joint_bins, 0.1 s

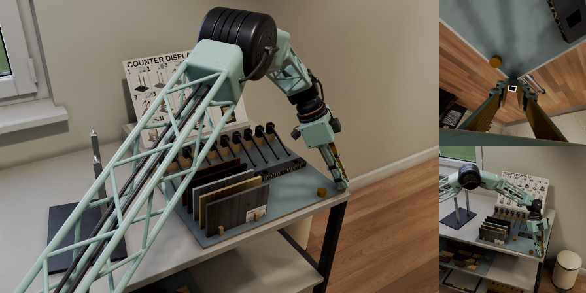R joints 61 58 67 -37 54 -81, 388 -972 48, -37 -33 -87, 67 -74 0, 22. Torso joints 43. Base. Camera -311 -94 809, 73 -44 -53, -50 -86 2

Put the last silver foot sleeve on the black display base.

128 126 128 129 129 127 13 128 128 128 128
